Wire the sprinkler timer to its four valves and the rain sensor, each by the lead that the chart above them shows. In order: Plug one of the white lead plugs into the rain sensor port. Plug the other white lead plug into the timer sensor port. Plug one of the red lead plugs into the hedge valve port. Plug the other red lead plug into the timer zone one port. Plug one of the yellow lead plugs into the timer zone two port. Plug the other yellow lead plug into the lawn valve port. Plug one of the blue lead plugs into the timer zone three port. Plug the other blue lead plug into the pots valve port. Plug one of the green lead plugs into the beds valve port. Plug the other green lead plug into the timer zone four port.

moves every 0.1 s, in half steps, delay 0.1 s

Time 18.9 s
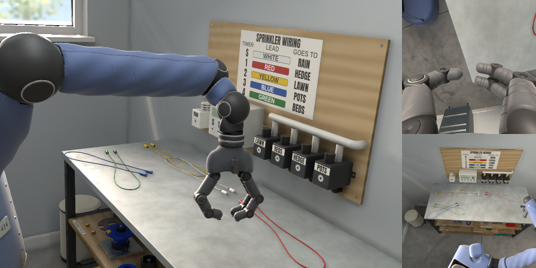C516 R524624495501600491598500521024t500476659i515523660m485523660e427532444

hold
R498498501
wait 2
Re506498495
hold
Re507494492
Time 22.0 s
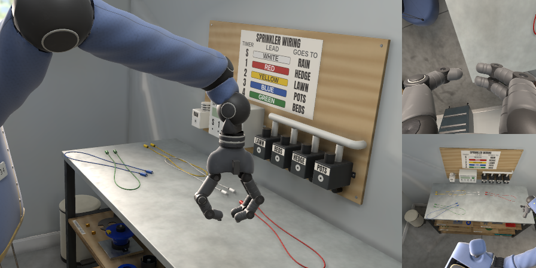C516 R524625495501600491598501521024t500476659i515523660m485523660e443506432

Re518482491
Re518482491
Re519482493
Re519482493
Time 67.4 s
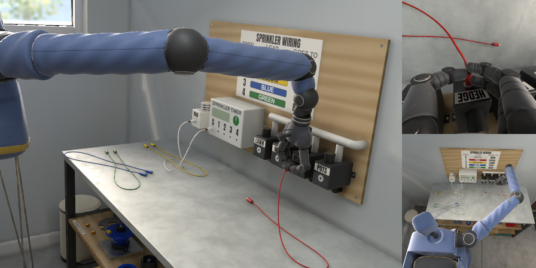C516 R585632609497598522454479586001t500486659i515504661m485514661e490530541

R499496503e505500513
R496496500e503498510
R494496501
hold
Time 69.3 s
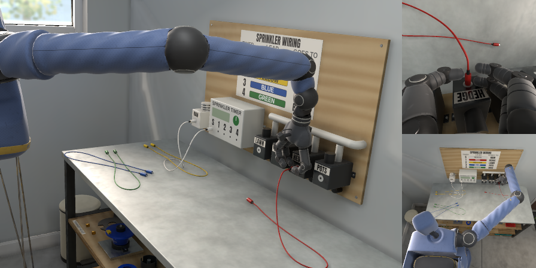C516 R584629609497598522454479586022t500477658i515521660m485521660e489527537

R443464469500498500500e477478447
R421476464500490500500e470474432
R405486473497476499500e468482433
R404490509495452496500
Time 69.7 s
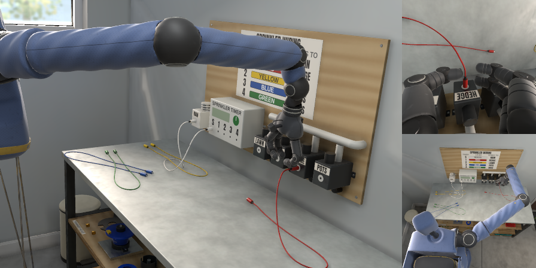C516 R570623602497598521449480584024t500476658i515522660m485522660e481522521

R415492548494428492500
R430492574493416490500
R442494579495414491500
R447496581497414490500e517472554
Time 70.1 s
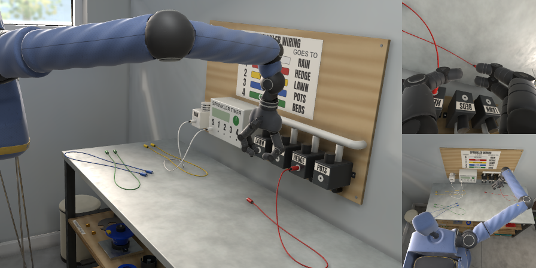C516 R554622612495599515413488547024t500476658i515522660m485522660e482518525

R450500578499416489500e515474551
R458518571502420490500e516488548
R469542561504426491500e518516540
R484560544505438493500e518532531
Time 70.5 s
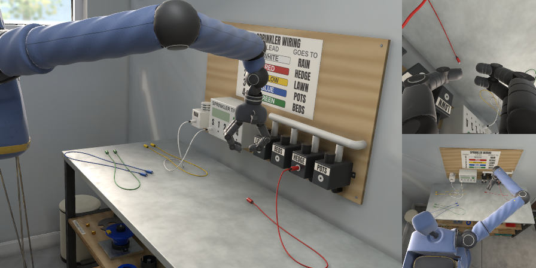C516 R545625628494599511401496488024t500476658i515522660m485522660e485515534

R497570529505452493500
R506576517504472495500
R510578511
R511576508
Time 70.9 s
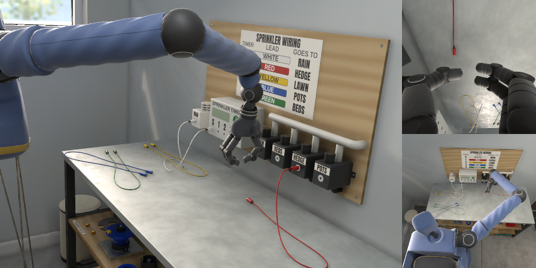C516 R545644634494599512409499458024t500476658i515522660m485522660e489522540

R509572509
R508556507e511532521
R505538504e508518520
R501516502e505514509
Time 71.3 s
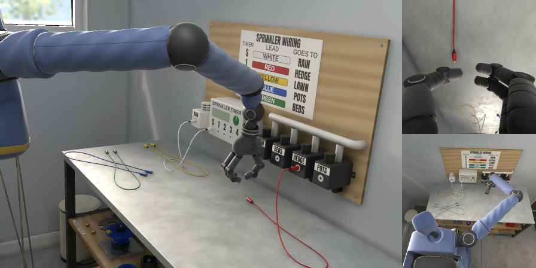C516 R548656636494599513409499459024t500476658i515522660m485522660e491528544

hold
hold
hold
hold
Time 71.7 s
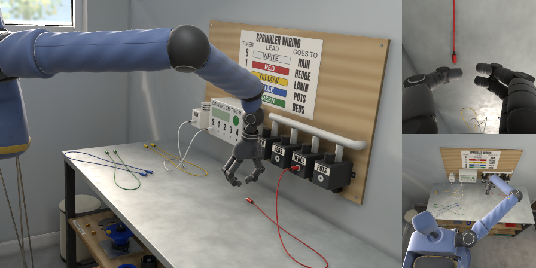C516 R548658635494599513409500459024t500476658i515522660m485522660e491528544

R512520505498500496500
R528542510498500492500
R536554513497498490500
R536554508498498488500
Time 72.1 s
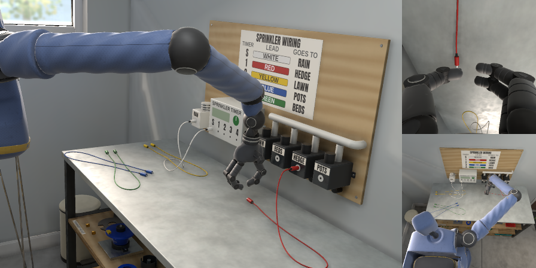C516 R552664637497599512409503459024t500476658i515522660m485522660e493532549

R526544507499500489500
R515532503
R509524504
R506526503e506518524
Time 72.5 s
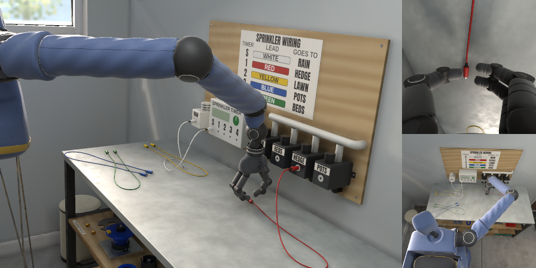C516 R558673638502599511409506458024t500476658i515522660m485522660e494537553

R504522503
R502518504t500505500i500496500m500496500
R498510501t500506500i500495500m500495500
R498504501i500495500m500495500e502522504
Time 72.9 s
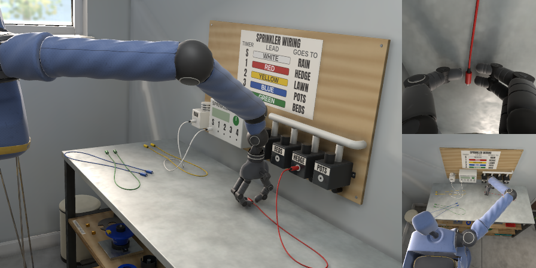C516 R559679639502599511409507458019t500478659i515520659m485521660e494539556

Rt500503500i500496501m500495500e502522499
Rt500503500i500496501m500495500
Ri500496501m500495500
R498500501t500503500i500496501m500495500
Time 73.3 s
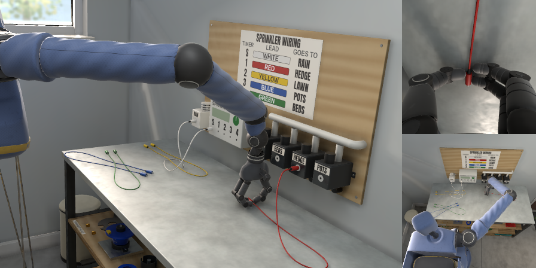C516 R559679639502599511409507458009t500483659i515515659m485515660e494541555

Rt500498500i500497501m500501500
Ri500496501
hold
Ri500496501
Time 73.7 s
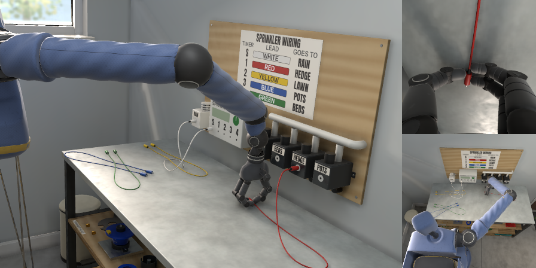C516 R559679639502599511409507458009t500482659i515511659m485515660e494541555

Ri500497501
Ri500496501
hold
Ri500496501
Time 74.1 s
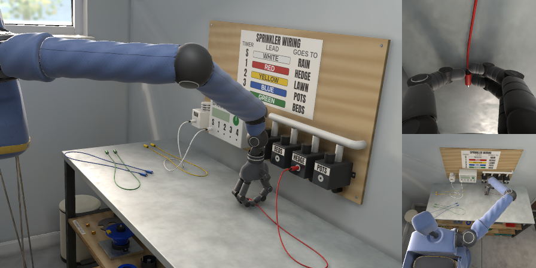C516 R559679639503599511409507458008t500481659i515507659m485515660e494541555

Ri500496501
Rt500508496i500497498m500494497
Rt500515492i500492495m500488494
Rt500520488i500488491m500484491
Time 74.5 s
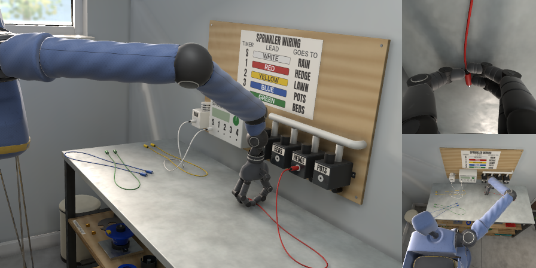C516 R559679639503599511409507458005t500482658i515505659m485515660e494541555

Ri500488493m500485492
R496494500t500517490e500516500
R496492500e500516500
R497492499t500516491e501510502
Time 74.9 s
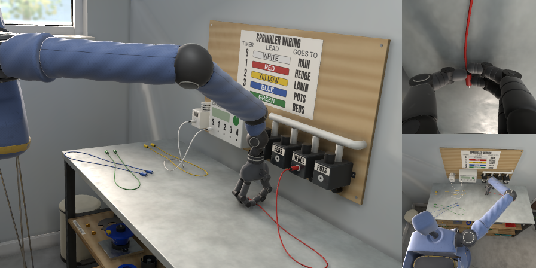C516 R559679639503599511409507458002t500485658i515505659m485513660e494542554

R496486500t500513493i500490495m500488495e501502502
R489484497m500489495
R486474494
R479472490i500489494m500488494
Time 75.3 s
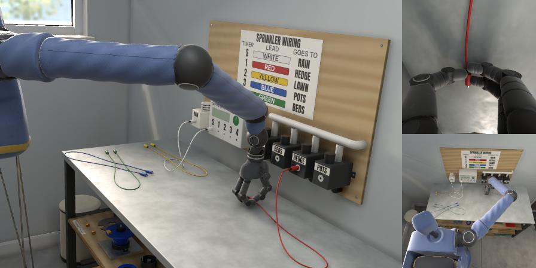C516 R558676638503599511409507458001t500485659i515505660m485513660e494540552

R481466490
R479466490
R482472491
R487480493
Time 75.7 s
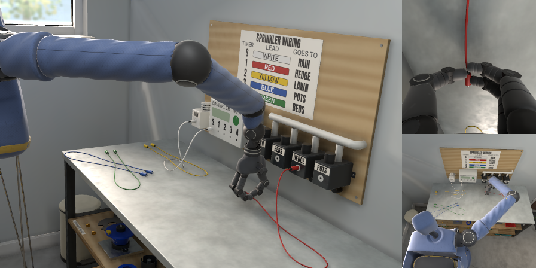C516 R554670636503599511409507458001t500485659i515505660m485513660e492537546

hold
R496494502
hold
hold
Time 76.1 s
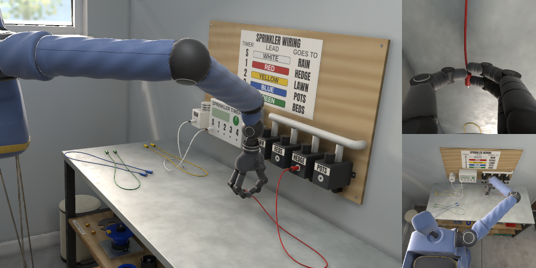C516 R554669635503599511409507458001t500485659i515505660m485513660e492537546

R486472494
R477444490
R475418486t500515491i500488493m500488493
R477404487t500516490i500487492m500486492e487458475
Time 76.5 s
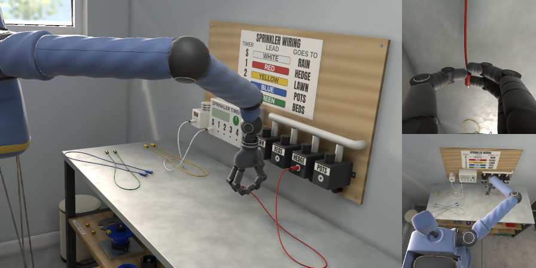C516 R551662634503599511409507458001t500485659i515505660m485513660e490533540

R478396489t500518488i500486491m500485491
R478394489t500519488i500485491m500484491
R476392492497504504500
R473396500497512504500e490458494
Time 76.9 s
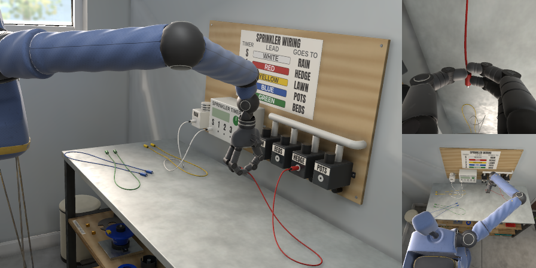C516 R547640631503599511409508459001t500485659i515505660m485513660e486523533

R462410522496526505500
R451428548495538507500e506466537
R445460573494546510500e512462563
R445486589497550511500e518474578
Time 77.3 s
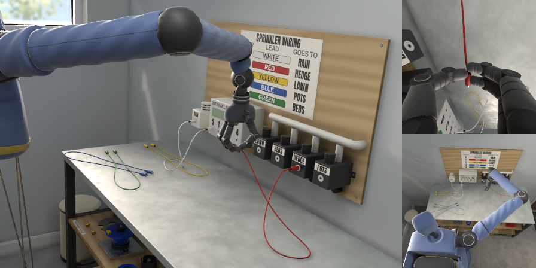C516 R538623637502600509402504479001t500485659i515505660m485513661e487514539

R445500594497552513500e521494579
R444506592499554512500e520508573
R444506592499556512500e518510570
R443506590501556511500e512496571
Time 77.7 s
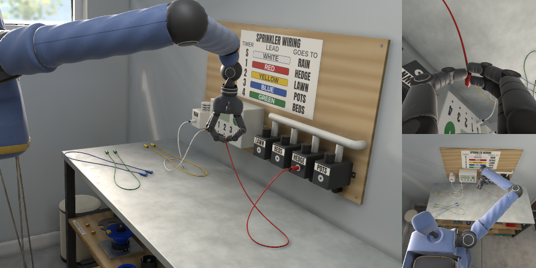C516 R527624657497600507402496519001t500485659i515504660m485513661e490513555

R444504592504556512500e510498562
R443502590505556511500e511516553
R445504589505556511500e512528545
R447508588505552509500e512534545
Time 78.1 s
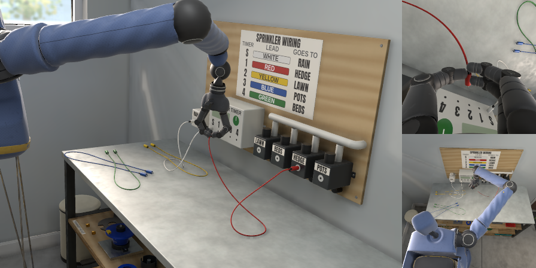C516 R515625677493599511419488557001t500485659i515504660m485513661e492514567

R451506584506546508500e510532542
R455506579507540505500e509528538
R470506567506534503500e507526535
R486510559505526504500e506526537
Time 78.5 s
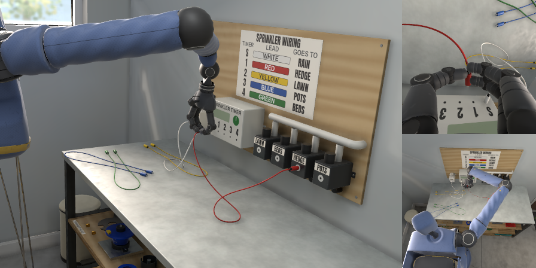C516 R506627695493598517443482580001t500485659i515504660m485513661e494519577

R510514549504516503500e505524536
R527518540503510501500e504522534
R533514528t500518488i500486491e503520528
R528508519t500519487i500485490m500483490e501512524
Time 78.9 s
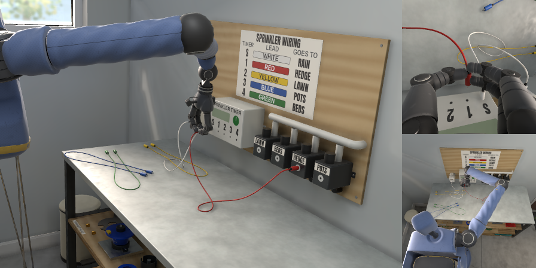C516 R510631705493598519453480586001t500485659i515504660m485512661e495523585

R522504516t500518488i500486491m500484491e500508522
R515500512t500515490i500489493m500487493e500506513
R508498507t500514491i500489494m500488494
hold
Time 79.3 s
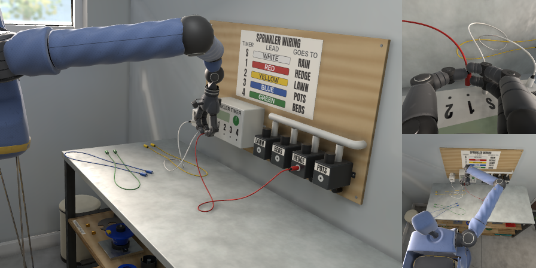C516 R515633708493598519453479586001t500485659i515504660m485512661e495523588

hold
R496496502
hold
hold
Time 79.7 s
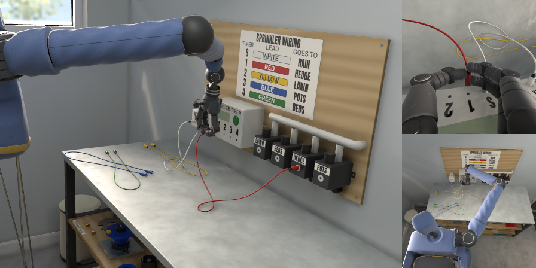C516 R515633708493598520453479586001t500485660i515504660m485512661e495523588

hold
R506496508502498499500
R516498514
R519498515500498500500
R514498513
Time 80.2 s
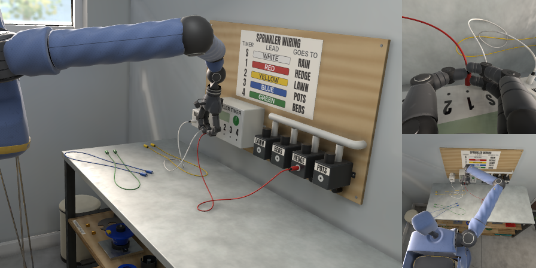C516 R517633710493598520452479585001t500485660i515504660m485512661e495524591

R512496510
R511496508
R512494510t500517489i500488492m500486492
R515496512t500519488i500486491m500485491
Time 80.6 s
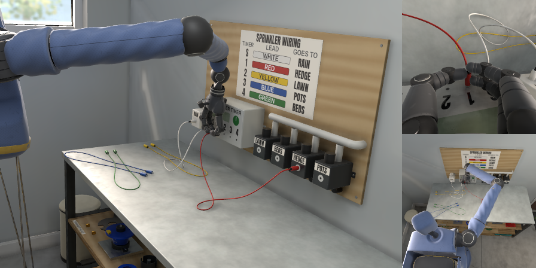C516 R520633711492598520452479585000t500485660i515504660m485512661e494524593

Rt500520486i500485490m500483490
hold
R502496504
R498496501
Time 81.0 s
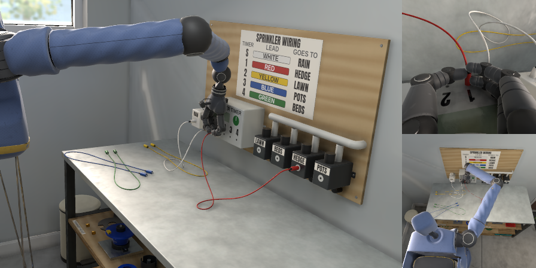C516 R521633712492598520452479585000t500485660i515503660m485512661e494524594

hold
hold
hold
Rt500514490i500493494m500489493
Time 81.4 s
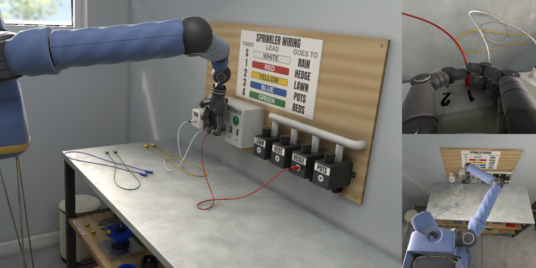C516 R521633712493598520452479585000t500485660i515503660m485512661e494524594

Rt500502497i500506498m500500497
Rt500494500i500513500m500507499
Rt500492500i500515500m500508499
Ri500515501m500508500
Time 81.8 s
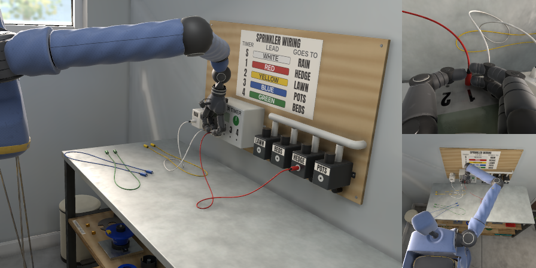C516 R521633712493598520452479585016t500479659i515517659m485518659e494524594

Rt500497500i500507501m500504501
Rt500500499i500501500
Rm500499500
Ri500499500m500499500
hold
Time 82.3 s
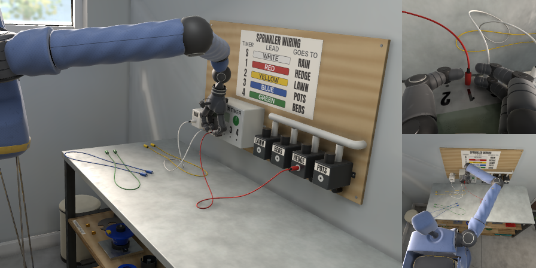C516 R521633712493598520452479585020t500478658i515521660m485520660e494524594

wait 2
R489476497t500498500i500502500m500502500
R479456490
R465454480e498476474
R449468470e499482467
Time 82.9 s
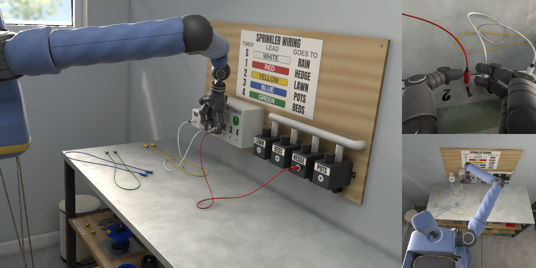C516 R518626710493598520452479585023t500476658i515522660m485522660e494520590

R428478465500498500500e500492457
R410488470498494501500e500496462
R408492500497482499500
R414494538496470497500
